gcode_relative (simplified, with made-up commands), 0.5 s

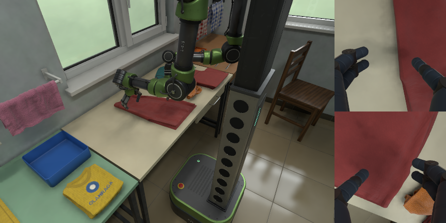R 374 -30 282, 26 -9 -96, 71 -66 25, 70, tips 0 -44 146, 12 43 146, -12 43 147. L 495 161 270, 23 -3 -97, -16 -99 -1, 70, tips 0 44 146, 12 -43 147, -12 -43 146. Base. Camera -260 833 979, 46 -63 -62, -82 -57 -3

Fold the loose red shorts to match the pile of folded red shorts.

T1 G91 G1 X9.3 Y-18.3 Z-19.7 A2.7 B2.8 C6.9 S76.0
T1 M100 (thumb) 0.0 -1.8 0.0
T1 M100 (index) 0.0 2.9 0.0
T1 M100 (middle) 0.0 2.7 0.0
T2 G91 G1 X-17.3 Y-14.2 Z-18.0 A4.3 B1.8 C-16.9 S75.2
T2 M100 (thumb) 0.0 2.4 0.0
T2 M100 (index) 0.0 -1.6 0.0
T2 M100 (middle) 0.0 -3.4 0.0
